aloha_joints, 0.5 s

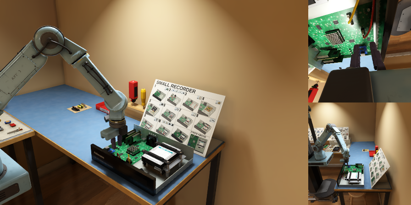R joints 16 41 -17 105 8 41 35, 509 -239 99, 1 -1 -100, -100 0 -1, 23. Torso joints 538. Base. Camera -118 -935 656, 72 58 -37, 63 -78 2
[0.277, 0.721, -0.298, 1.835, 0.146, 0.723, 0.610, 0.31, 0.538, 0.000, 0.000, 0.000]

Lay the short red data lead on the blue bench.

[0.317, 0.824, -0.247, 1.858, 0.233, 0.574, 0.605, 0.31, 0.538, 0.000, 0.000, 0.000]
